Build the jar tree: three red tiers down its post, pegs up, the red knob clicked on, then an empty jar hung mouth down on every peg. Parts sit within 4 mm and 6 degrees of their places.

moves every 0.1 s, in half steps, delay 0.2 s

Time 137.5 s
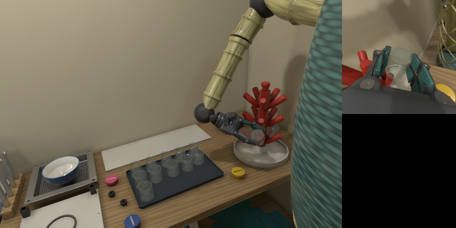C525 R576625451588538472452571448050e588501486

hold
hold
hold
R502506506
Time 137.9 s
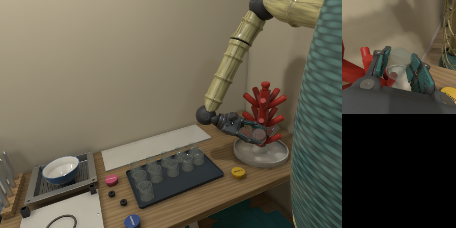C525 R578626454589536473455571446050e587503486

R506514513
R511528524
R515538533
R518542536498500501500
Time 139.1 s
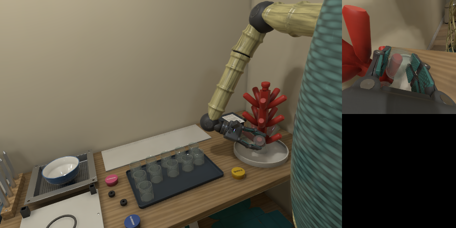C525 R583641465589536472455570445050e589515488

R499500498500500500512
hold
hold
hold
hold
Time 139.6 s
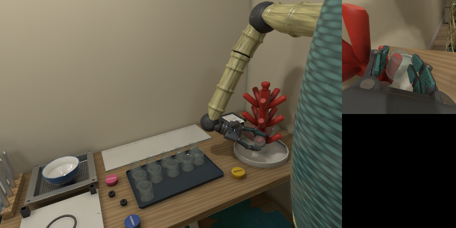C525 R583642465589536472455570445063e589515488

hold
R491490496
R479480491
R459464487
R443450481502500501500
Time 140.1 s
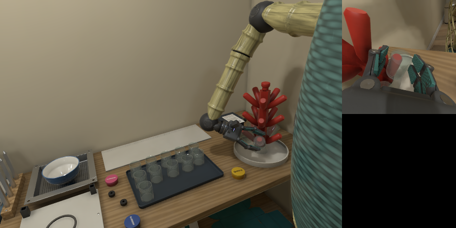C525 R582640465589536472455570445062e588515488

R434444479504498507500
R436446480506494513500e482446488
R440454486508490521500e486440487
R442462487512488528500
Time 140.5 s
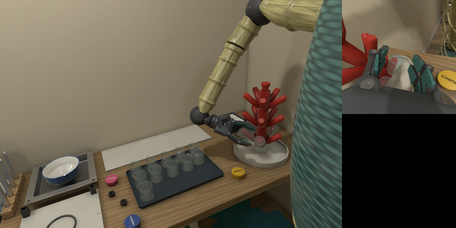C525 R569630461588540475453570446062e584508486

R443468489512486530500
R441470489513484532500
R441472489513486532500
R439474490513486532500
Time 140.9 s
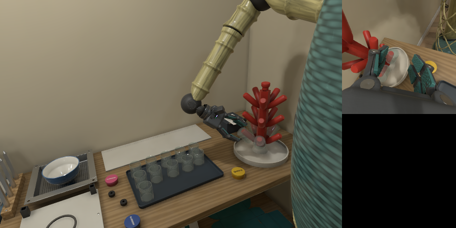C525 R556622458580559488445564446062e583495484

R439478490512484530500
R439478488512484530500
R439480488513484532500
R439482488513484532500
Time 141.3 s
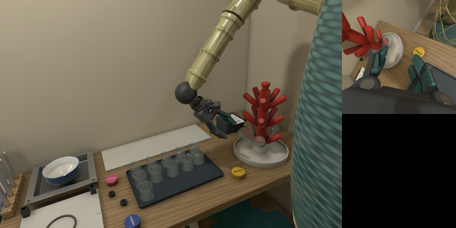C525 R543616456564577503437555445062e583484481

R440486486512484530500
R438486486512484530500
R437490484511484530500
R437490482511484530500
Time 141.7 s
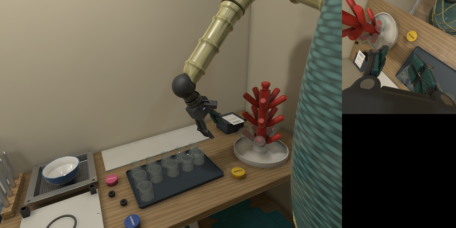C525 R529612453543588518432545442062e581477478

R437492482513484532500
R439494482513482532500
R438498480512482530500
R438500478511482530500
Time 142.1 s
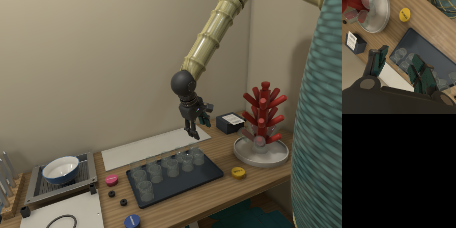C525 R515610450519593531430535437062e578472475

R436502478511482530500
R437504476511482530500e479518500
R439508475511482532500e480528503
R439512474511482532500e479536506
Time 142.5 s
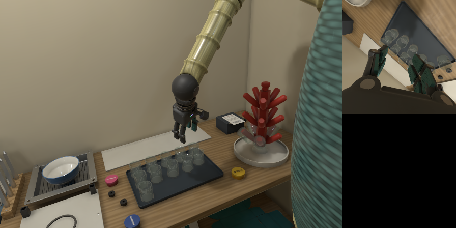C525 R502610445496592539433526431062e573472472

R440514471511482530500e474544505
R440516471511482530500e475550507
R439518469511482532500e476558511
R443522468511482532500e474568509
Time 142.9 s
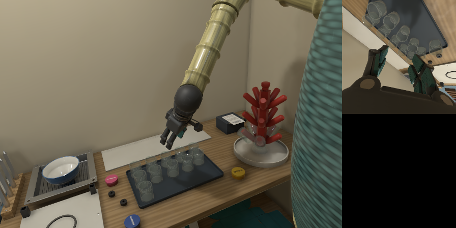C525 R487613439467584544438516423062e568479473

R445526468511480530500e475574509
R445530468511480530500
R447534467509482533500
R451540464509482533500
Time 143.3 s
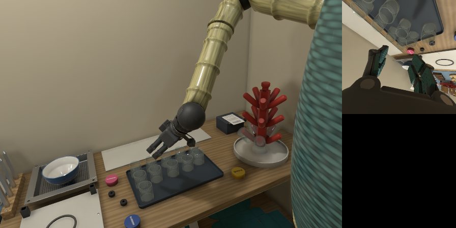C525 R476617432446572544446510417062e561492474

R455544465509480531500e482600503
R461548465509480531500e486600502
R472548473507482531500
R479546477506484528500
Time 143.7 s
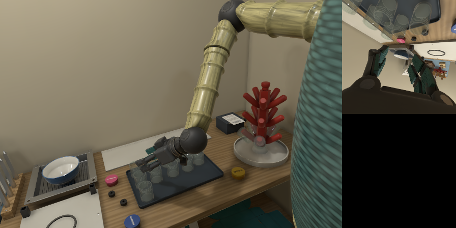C525 R463626423423552537458503409062e556511475

R488536487503488520500
R495524497503494512500
R500512500502498506500
hold
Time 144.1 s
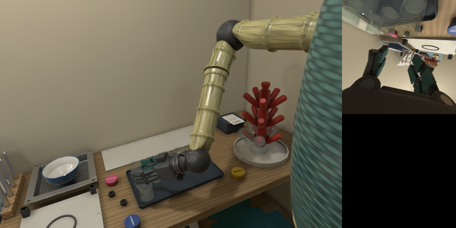C525 R459634419412536530468500405062e554528474

hold
hold
R501512502
R501528504
R501550502e498544494
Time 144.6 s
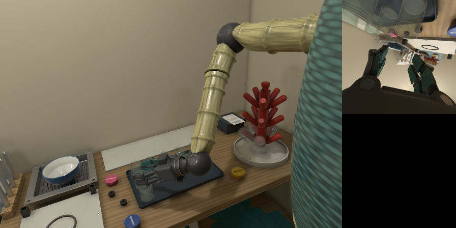C525 R459635419411535530468500405062e554530474

R500568500e495556491
R502568499e492554488
R502554499e495544489
R502536499
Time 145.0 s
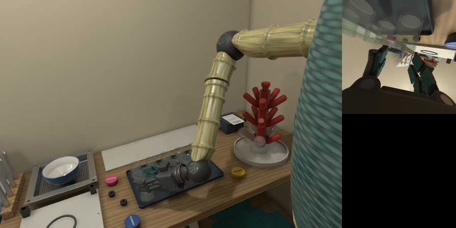C525 R459644419411535530468500405062e553538473

R500522500
R500510500500500500500
hold
hold
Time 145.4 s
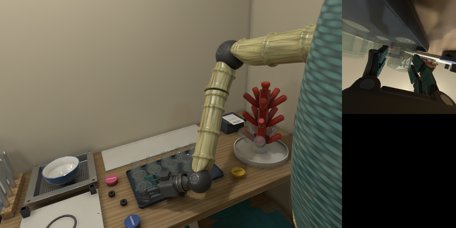C525 R459655419411534530468500405062e552545471

R499500498500500500479
hold
R500500500
hold
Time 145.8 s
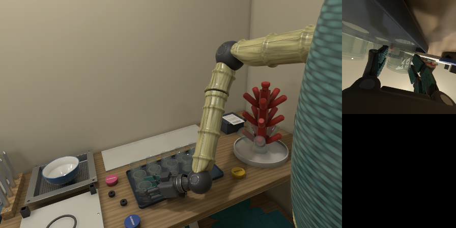C525 R459655419411534530468500405058e552546471

hold
hold
R500486500
R500470500
R501444502496504499500
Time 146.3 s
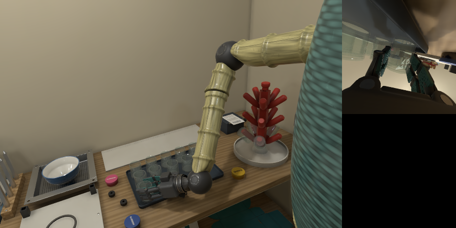C525 R459655419411534530468500405050e552546471

R502422506491508498500e520444521
R507412519484514496500e535436528
R514414534478520494500e546432531
R517428547473524493500
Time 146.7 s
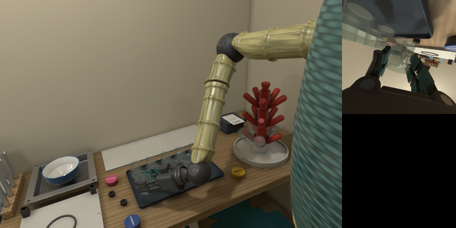C525 R459644420412536531465497406050e554537473

R518442557473524493500
R522456563474524495500
R525466566474524495500
R526474570473524493500e567470523
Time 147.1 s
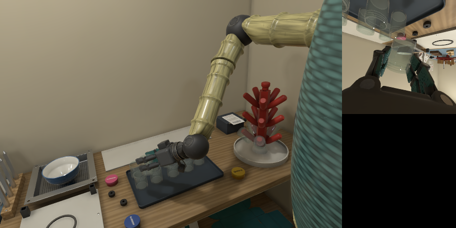C525 R463628430420547538450482416050e566523480

R524480572473524493500
R524484572473524493500
R526490572473524493500
R526494572473524493500e555478512
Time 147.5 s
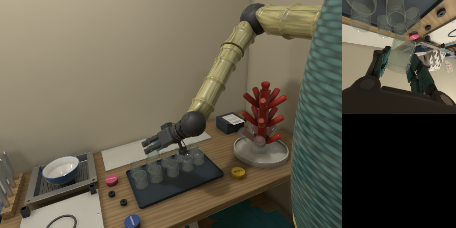C525 R469622445430559541434469432050e580515486

R527498574473524493500e553482510
R527500574473524493500e548482507
R529504573473524493500e545480506
R528508571473524493500
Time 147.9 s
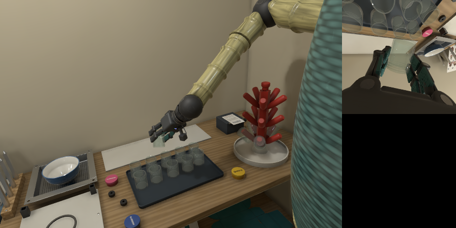C525 R475620462441571539421460453050e593510489

R526508570474524495500
R526512570473524493500
R526514570473524493500
R525516566473522493500e515490500
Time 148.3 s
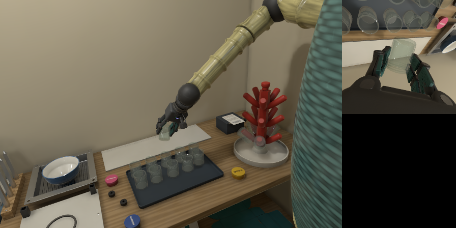C525 R481622478451581533413456477050e602506490

R527520565473522493500e513496501
R525520566473524493500e511500501
R524522564473524493500
R523524560473524493500
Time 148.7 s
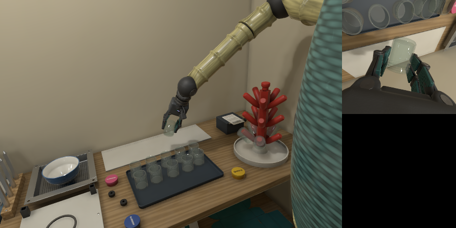C525 R486626493460589523409459502050e605503490

R522526558474524495500
R522530556473524493500
R521532554473524493500
R520532550474524495500
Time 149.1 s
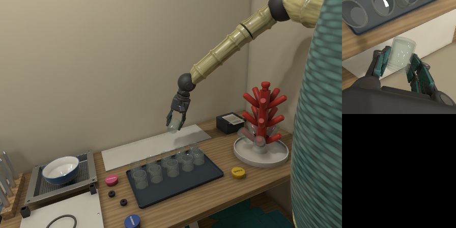C525 R492632507468594510410466527050e607507490

R519534547474524495500
R516538543474524495500
R515540537476524494500
R512542530476522494500
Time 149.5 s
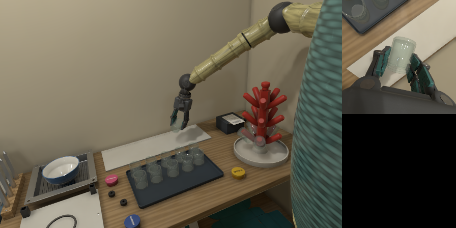C525 R496639519473596495415479549050e608519491

R508542521478520494500
R505542511482516495500
R501540504487512497500
R500540500494508500500
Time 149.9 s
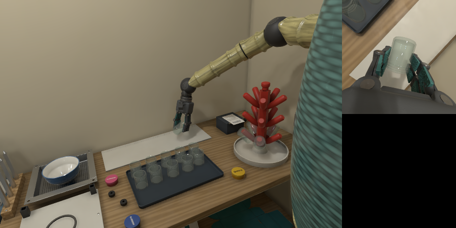C525 R499649526476595481424494565050e605531491

R500536500
R500526500
R499514498
R499506498
